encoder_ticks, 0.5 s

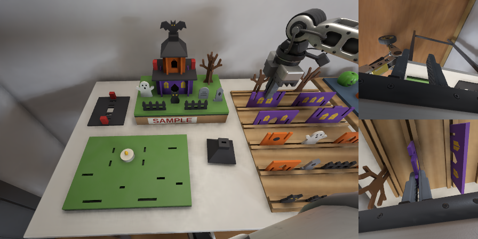R joints 66 74 -68 95 -97 89 -55, 424 -425 75, 0 0 -100, -97 26 0, 5. L joints 118 89 -108 118 95 -99 -76, 331 401 167, 0 0 -100, 97 -26 0, 34. Torso joints 349. Base. Head -17 50. Camera 114 -22 438, 61 -19 -77, -29 -96 0
2799,2887,1276,3125,949,3066,1419,5,3394,3066,822,3390,3129,920,1183,34,349,0,0,2048,1855,2618

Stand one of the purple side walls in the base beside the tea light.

2870,2862,1319,3181,981,3185,1454,0,3393,3065,822,3390,3129,920,1182,34,349,0,0,2048,1855,2617
